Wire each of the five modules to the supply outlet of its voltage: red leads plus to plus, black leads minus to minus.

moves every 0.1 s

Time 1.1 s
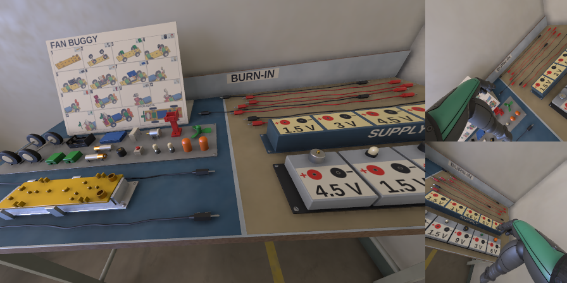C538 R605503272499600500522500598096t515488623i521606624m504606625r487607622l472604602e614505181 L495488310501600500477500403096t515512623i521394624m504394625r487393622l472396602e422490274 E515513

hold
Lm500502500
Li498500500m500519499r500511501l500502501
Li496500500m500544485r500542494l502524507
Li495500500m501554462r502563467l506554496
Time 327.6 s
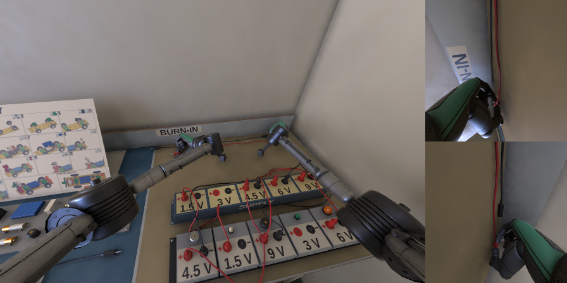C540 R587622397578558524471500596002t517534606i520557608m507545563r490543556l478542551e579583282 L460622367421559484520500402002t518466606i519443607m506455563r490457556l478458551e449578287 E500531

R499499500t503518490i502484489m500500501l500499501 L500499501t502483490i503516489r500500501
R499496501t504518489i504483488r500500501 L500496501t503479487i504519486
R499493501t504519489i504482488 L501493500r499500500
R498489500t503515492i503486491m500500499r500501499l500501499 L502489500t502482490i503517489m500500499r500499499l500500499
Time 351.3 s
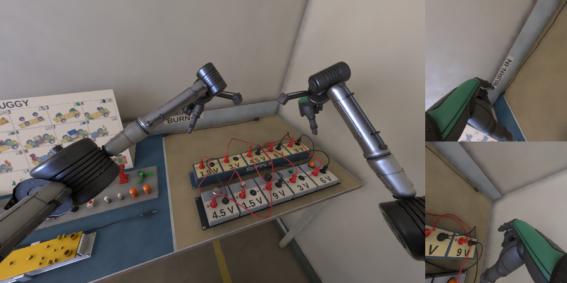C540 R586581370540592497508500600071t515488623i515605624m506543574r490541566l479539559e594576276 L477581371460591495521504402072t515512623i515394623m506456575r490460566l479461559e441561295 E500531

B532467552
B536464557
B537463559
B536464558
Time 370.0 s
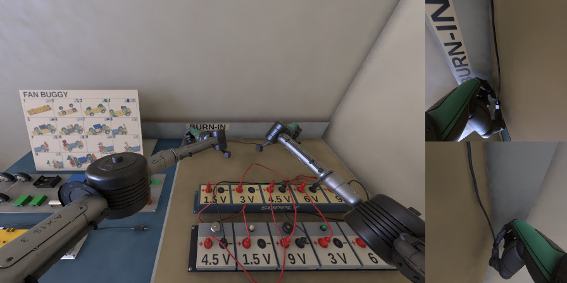C540 R594616381581559494508500600002t518534607i519556608m506545563r490543556l478542551e582583280 L467622379419559496505500400012t518473606i518434608m506456572r490459563l478461556e459566291 E500531

L500498499r500500502
L500493499r500500502l500500502
L499490500500500499500m500500501l500500502
L499491500499500495500e486491505
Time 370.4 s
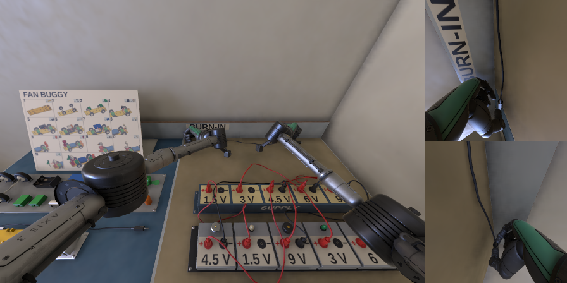C540 R594616381581559494508500600002t518534607i519556608m506545563r490543556l478542551e582583280 L467620379420559496505500400012t518473606i518434608m506456574r490460566l479461558e457565292 E500531

L498494500498500490500l500500501
L497494500497500486500l500500501
L497495499496500484500
L498495499495500483500
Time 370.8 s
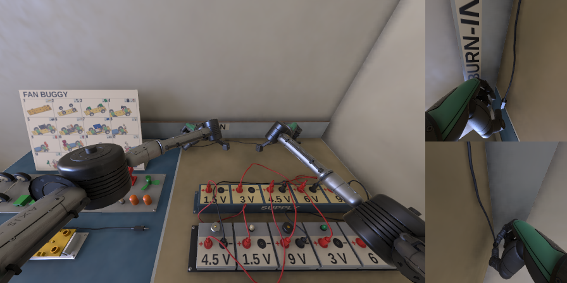C540 R594616381581559494508500600002t518534607i519556608m506545563r490543556l478542551e582583280 L467618379431572494504496400012t518473606i518434608m506456574r490460566l479461560e447563294 E500531

L498495500495500483500
L498496500496500483500
L498497500496500483500
L499499499497500485500
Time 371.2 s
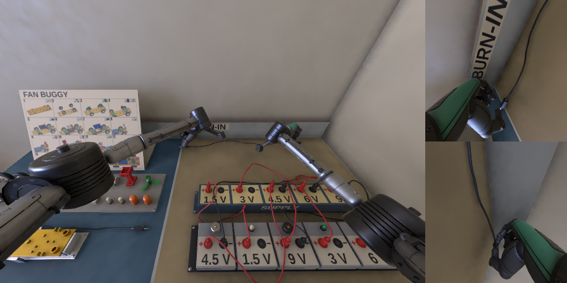C540 R594616381581559494508500600002t518534607i519556608m506545563r490543556l478542551e582583280 L467617378450586490502489401012t518473606i518434608m506456574r490460566l479461560e438562293 E500531

L499500500497499489500
L500501499498499494500
L500500500
L500500500500500499500
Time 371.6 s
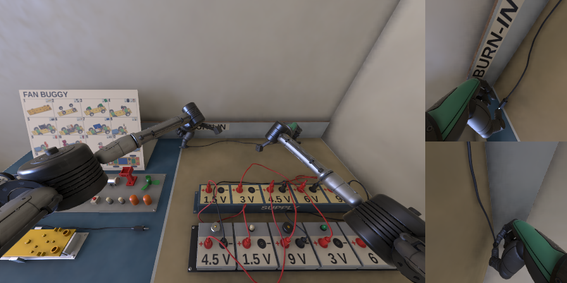C540 R594616381581559494508500600002t518534607i519556608m506545563r490543556l478542551e582583280 L467617378459590487501487401012t518473606i518434608m506456574r490460566l479461560e435562293 E500531

hold
hold
hold
L500504500500498500500
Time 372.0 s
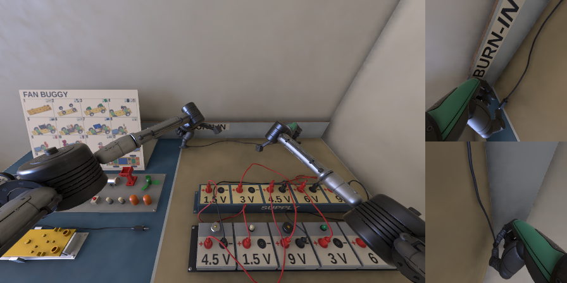C540 R594616381581559494508500600002t518534607i519556608m506545563r490543556l478542551e582583280 L467617379460591487501487401012t518473606i518434608m506456574r490460566l479461560e435562293 E500531

L499509501500496500500
L499513501
L500512501
L501509500
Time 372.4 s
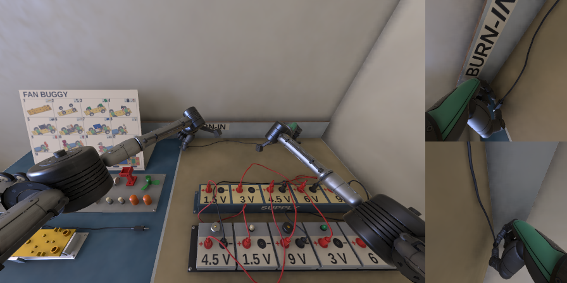C540 R594616381581559494508500600002t518534607i519556608m506545563r490543556l478542551e582583280 L467622379460591486505487401012t518473606i518434608m506456574r490460566l479461560e437564293 E500531

L502505500
hold
hold
hold
Lt500495500i500505500
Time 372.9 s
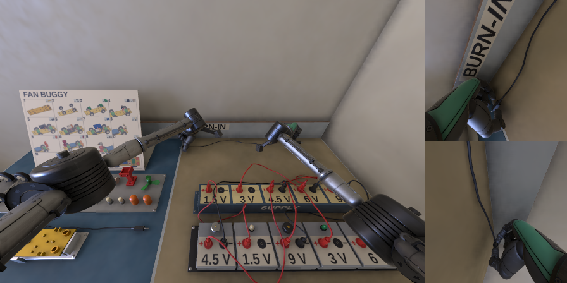C540 R594616381581559494508500600002t518534607i519556608m506545563r490543556l478542551e582583280 L468623379460591486505487401012t518473606i517434608m506456574r490460566l479461560e438565293 E500531

hold
Li501505500
Lt500498500i501505500
Li501505500
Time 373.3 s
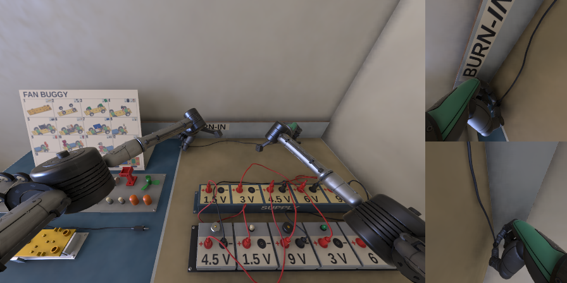C540 R594616381581559494508500600002t518534607i519556608m506545563r490543556l478542551e582583280 L468623379460591486505487401004t518467607i518441608m506456574r490460566l479461560e438565293 E500531

Lt500498500i500505500
Lt500497500i500505500
Lt500500499i500501499
Lt501498498i501503497m500500498r500500498l500500499
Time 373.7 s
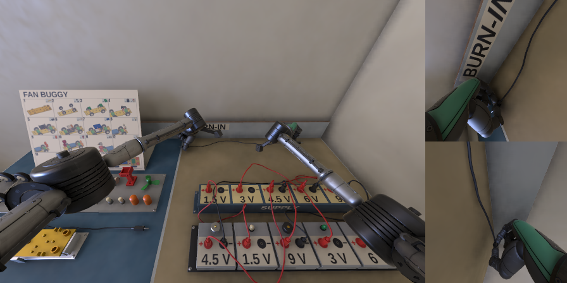C540 R594616381581559494508500600002t518534607i519556608m506545563r490543556l478542551e582583280 L468623379460591486505487401002t517467607i518443608m506456574r490460566l479461560e438564293 E500531

Lt501496497i501505497m500500497r500500497l501500497
Lt501495497m500500497
Lt500493497i501507497m500500497r500500497l501499497
Lt500493497i501508496m500500497r500500497
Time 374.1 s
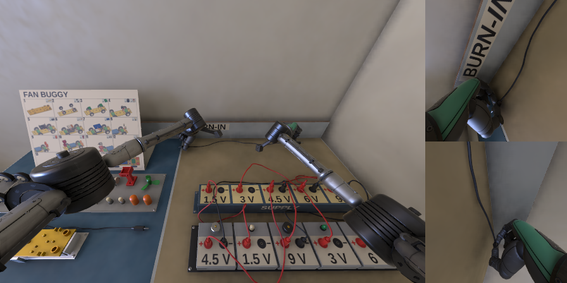C540 R594616381581559494508500600002t518534607i519556608m506545563r490543556l478542551e582583280 L468623379460591486505487401002t518466606i518443608m507456571r491460563l479461556e438565293 E500531

Lt500495498i501506497m500500497l500500498
L500500500500500504500t500497498i501504498m500500497r500500497l500500498
L501500500501501511500m500500497l500500498
L501500500501502517500m500500497r499499498l500499498
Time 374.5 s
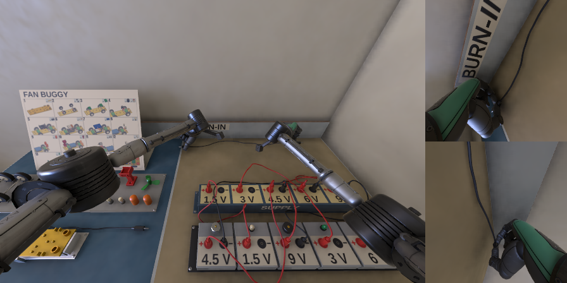C540 R594616381581559494508500600002t518534607i519556608m506545563r490543556l478542551e583583280 L468623379455588486505487401002t517466606i519443608m507456567r491460560l479460554e441564293 E500531

L501500500502503519500i501505498
L501500500503502519500t501496498i501506497m500499499r500499499l500499499
L502500500505502519500t501495498m500499499r500499498l500499499
L502501500506501519500t501494497i501507496m500499498
